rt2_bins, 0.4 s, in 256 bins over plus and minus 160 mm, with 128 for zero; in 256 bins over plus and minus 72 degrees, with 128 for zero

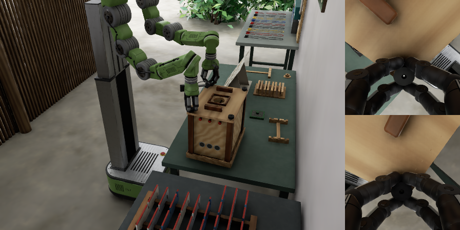R 528 -367 308, 0 1 -100, 47 -88 -1, 0, tips 19 -9 146, 18 6 145, -18 8 146, -18 -7 146. L 551 -65 308, 0 0 -100, -81 -58 0, 0, tips 19 10 146, 18 -6 146, -18 -6 146, -18 8 146. Base. Camera 890 -1596 1085, -30 79 -54, 94 33 -4

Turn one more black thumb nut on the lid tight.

0 128 128 128 128 128 128 221 128 124 128 128 131 128 128 130 129 128 125 128 128 128 128 128 128 128 222 127 130 129 128 125 128 128 126 129 128 132 129 128 128 128
